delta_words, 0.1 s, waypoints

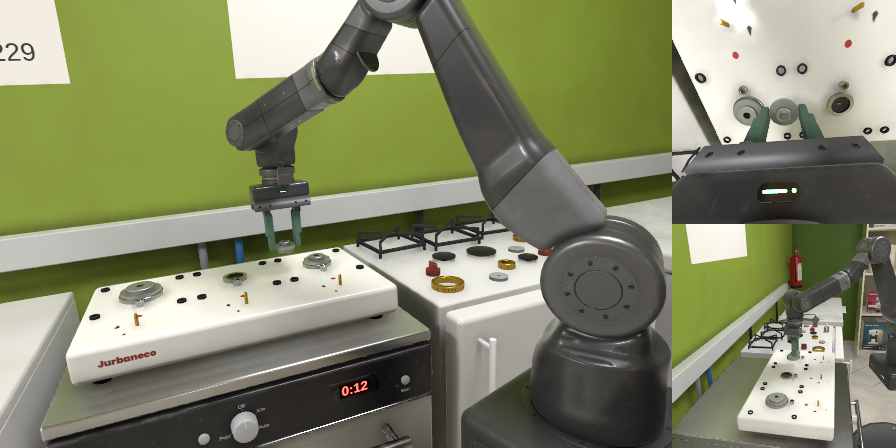R -119 229 855, 1 100 0, -93 1 -35, 41. Base. Camera 1215, -1 23 97, 100 7 0

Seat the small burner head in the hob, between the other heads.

R left 37 down 6 near 6 tipleft 1 close 10 B501500500
